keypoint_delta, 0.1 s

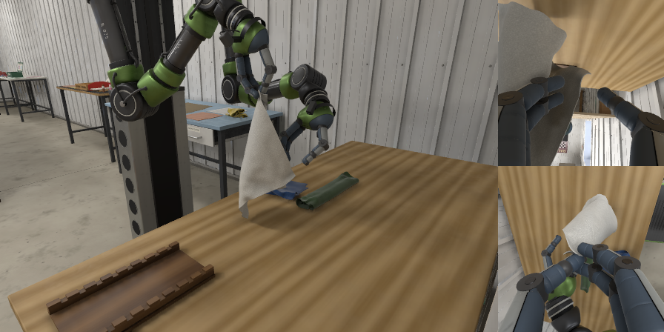R 25 81 732, 20 97 -15, -78 25 58, 0, tips 0 -5 144, 12 5 147, -12 -3 144. L 111 232 711, -46 71 -54, 76 0 -65, 39, tips 0 29 146, 12 -28 146, -12 -28 147. Base. Camera 1279, 0 34 94, 100 1 0

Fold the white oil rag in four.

R500500500t500527483i500474485m500482489 L494508490504501497497501503t500500500i500500501m500500501 B500500500
